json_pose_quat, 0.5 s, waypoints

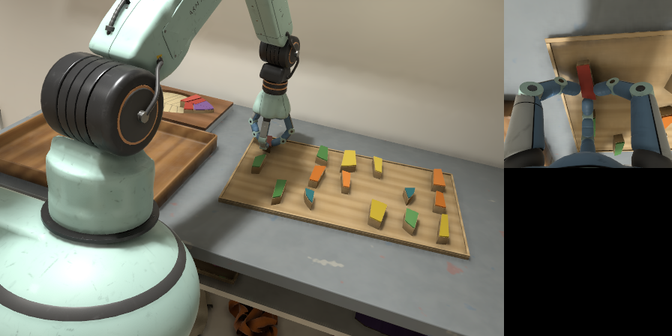R 525 -82 23, 0 0 -100, -46 -89 0, 20, tips 0 -21 132, 16 9 133, -13 7 133. Base. Camera -524 -368 600, 82 25 -51, 35 -93 10
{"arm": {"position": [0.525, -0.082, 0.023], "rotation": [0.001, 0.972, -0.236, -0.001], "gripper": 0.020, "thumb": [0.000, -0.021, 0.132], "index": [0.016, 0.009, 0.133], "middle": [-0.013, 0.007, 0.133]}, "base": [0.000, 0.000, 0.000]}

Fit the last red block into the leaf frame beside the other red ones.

{"arm": {"position": [0.525, -0.082, 0.031], "gripper": 0.005, "thumb": [0.000, -0.018, 0.131], "index": [0.011, 0.006, 0.130], "middle": [-0.010, 0.006, 0.130]}}
